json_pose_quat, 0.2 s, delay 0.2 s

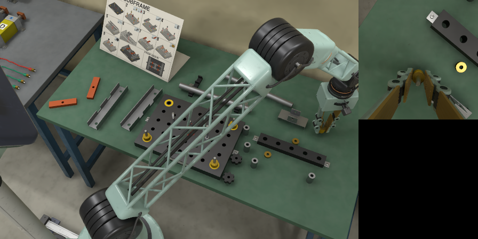R 598 -704 47, 0 0 -100, -20 98 0, 29. Base. Camera -335 -282 1368, 57 10 -82, 12 -99 -4
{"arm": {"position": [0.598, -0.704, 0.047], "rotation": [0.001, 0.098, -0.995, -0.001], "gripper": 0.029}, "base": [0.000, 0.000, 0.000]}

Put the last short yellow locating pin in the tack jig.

{"arm": {"position": [0.602, -0.677, 0.091], "rotation": [0.000, 0.098, -0.995, 0.000], "gripper": 0.019}}
